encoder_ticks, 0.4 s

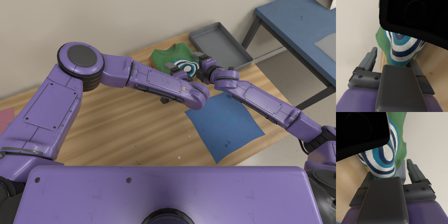R joints 35 49 123 110 -152 -43 -34, 595 -122 88, 78 39 -49, 44 21 87, 80. L joints 88 -3 61 89 -100 -122 81, 536 -9 88, 78 39 -48, -43 -22 -88, 80. Torso joints 740. Base. Head 0 66. Camera 111 0 652, 40 0 -91, 0 -100 0
2445,2603,3443,3299,316,1559,1659,80,3049,2011,2744,3056,908,664,2974,80,740,0,0,2048,2049,2800

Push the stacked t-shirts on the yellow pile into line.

2417,2637,3450,3339,295,1563,1681,80,3050,1990,2739,3070,942,631,3018,80,739,0,0,2048,2049,2798
